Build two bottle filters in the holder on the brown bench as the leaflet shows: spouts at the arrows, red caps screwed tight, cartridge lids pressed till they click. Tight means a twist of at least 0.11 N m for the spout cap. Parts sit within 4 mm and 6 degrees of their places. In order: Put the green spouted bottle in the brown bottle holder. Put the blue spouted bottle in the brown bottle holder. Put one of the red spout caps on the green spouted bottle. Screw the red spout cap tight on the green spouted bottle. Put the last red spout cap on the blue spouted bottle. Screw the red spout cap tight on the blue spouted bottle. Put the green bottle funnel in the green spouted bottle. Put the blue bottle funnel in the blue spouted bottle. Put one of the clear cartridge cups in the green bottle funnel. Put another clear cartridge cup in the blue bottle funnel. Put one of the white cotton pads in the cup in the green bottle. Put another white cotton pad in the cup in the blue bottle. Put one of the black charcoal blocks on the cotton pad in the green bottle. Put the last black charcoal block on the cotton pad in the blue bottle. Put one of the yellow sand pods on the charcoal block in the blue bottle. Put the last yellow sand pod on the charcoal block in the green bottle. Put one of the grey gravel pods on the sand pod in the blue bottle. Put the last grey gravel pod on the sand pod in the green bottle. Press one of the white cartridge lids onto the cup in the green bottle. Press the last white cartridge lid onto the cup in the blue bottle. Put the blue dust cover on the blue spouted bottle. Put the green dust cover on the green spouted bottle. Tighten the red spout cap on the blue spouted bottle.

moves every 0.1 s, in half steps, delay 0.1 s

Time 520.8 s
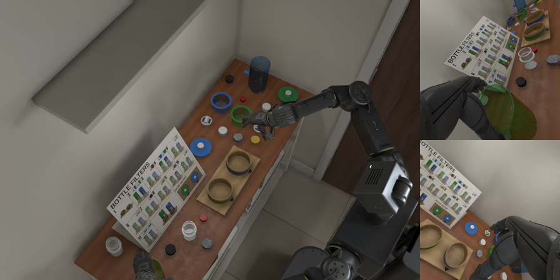C558 R543840468500600500420500560081t513490603i518589604m503589605r489590602l476588586e632807484 L448883350500600500530500405081t513520598i518400598m503400599r489400596l477405581e524835307

Lt500488506i500514507m500512506r500511506
Li500515504m500512504r500512505l500504502
Lt500497501i500501500m500512501r500512502l500504502
Lt500491503i500502501m500498499r500504501l500499500
Lt500484504i500502501
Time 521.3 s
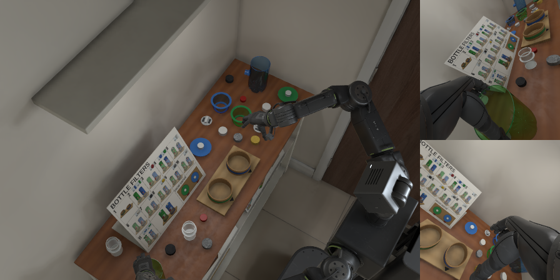C558 R543840468500600500420500560081t513490603i518589604m503589605r489590602l476588586e632807484 L448883350500600500530500405081t513516601i518412604m503413605r490414602l477417588e524835307

Lt500481505i500507502m500498500
L504496501t500484504i499509503m500503501r500502500
L504488501t500487503i499510503m500505501r500504501
L504478501t500488503
L504466501r500504501
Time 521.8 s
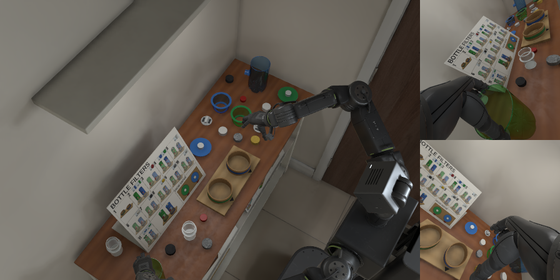C558 R543840468500600500420500560081t513490603i518589604m503589605r489590602l476588586e632807484 L448883350500600500530500405081t513510603i518409603m503410605r489414602l477416588e524835308

L504454501
L504444501
L504440501
L504440501
L504446501e501474510
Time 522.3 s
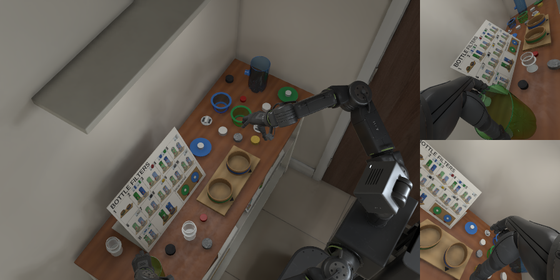C558 R543840468500600500420500560081t513490603i518589604m503589605r489590602l476588586e632807484 L448875350499600500530500405081t513511603i517411604m503411605r489415603l477416588e524832307

L504456501
L504468501
L504480501
hold
hold
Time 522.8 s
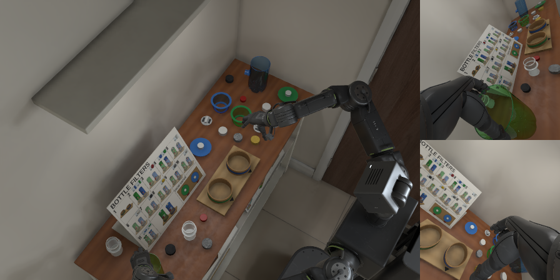C558 R543840468500600500420500560081t513490603i518589604m503589605r489590602l476588586e632807484 L448867350500600500530500405081t513511603i517411604m503411605r489415603l477416588e524829308

hold
L512484498500502500500
L519470495t499488503r501502500
L532454488
L541446481500502500500
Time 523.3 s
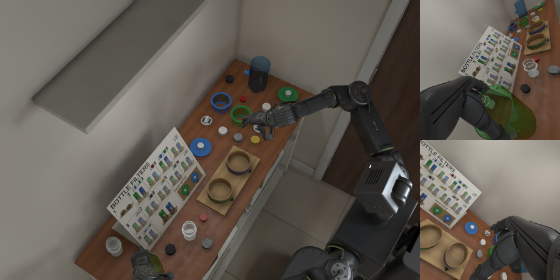C558 R543840468500600500420500560081t513490603i518589604m503589605r489590602l476588586e632807484 L449864349500600500529500404081t512511603i517411604m503411605r490415603l477416588e524828307

L550444473
L554446463
L556458457
L555470455
L550484459500498498500
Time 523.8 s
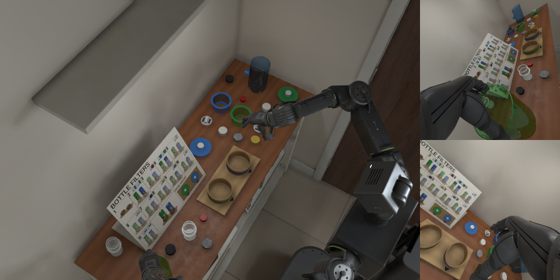C558 R543840468500600500420500560081t513490603i518589604m503589605r489590602l476588586e632807484 L458855343499600500529500404081t512511603i517411604m503411605r490415602l477416588e530826297

L541494463
L530498476
hold
hold
hold
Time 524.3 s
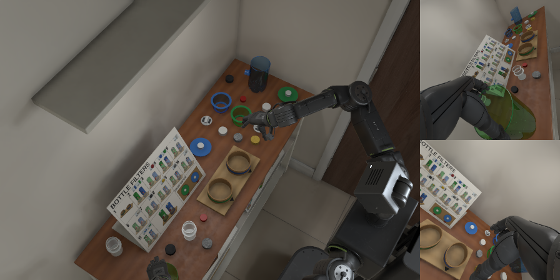C558 R543840468500600500420500560081t513490603i518589604m503589605r489590602l476588586e632807484 L464854338500600500530500404081t512511603i517411604m503411605r490415602l477416588e535828288

hold
hold
B502499501
B510497502
B521494505
Lt500489503i500507502m501502501r499503500 B532491507
